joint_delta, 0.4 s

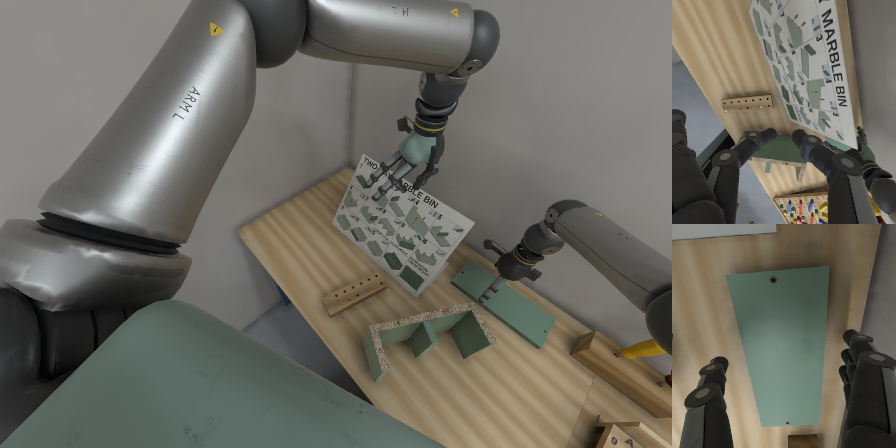R joints 74 21 -96 41 -71 -1 132, 653 -265 62, 0 0 -100, 93 -37 0, 126, tips 0 -76 145, 23 74 147, 0 74 146, -23 74 147. L joints 118 7 -121 72 -73 35 -75, 615 64 369, -1 0 -100, 67 -74 -1, 16, tips 0 18 145, 23 -102 129, 0 -16 147, -23 -102 129. Torso joints 852. Base. Camera 127 32 773, 57 28 -77, 43 -90 0

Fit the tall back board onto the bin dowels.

R472540501509529499470500t500500500i500500500m500500500r500500500 L500500500499500500499501t500500501i500501500m500500500r500500500
